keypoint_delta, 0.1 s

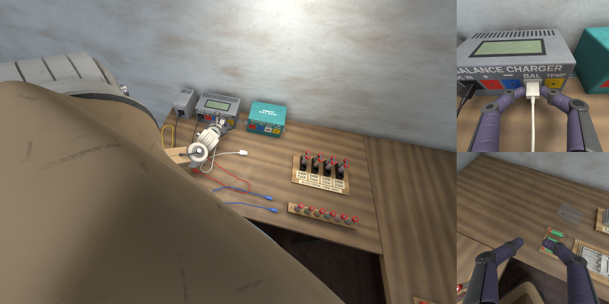R 558 494 -79, 64 77 7, 11 0 -99, 31, tips 0 -24 146, 0 24 146. L -32 638 545, 19 54 82, 97 0 -23, 22, tips 0 19 144, 0 -19 146. Base. Head 49 59. Camera 1512, 0 86 52, 100 0 0

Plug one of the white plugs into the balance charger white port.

R500500500499500505500500496t500501499i500500500 L500496498496500500505500499t500499501i500500500 B500500500 E500500
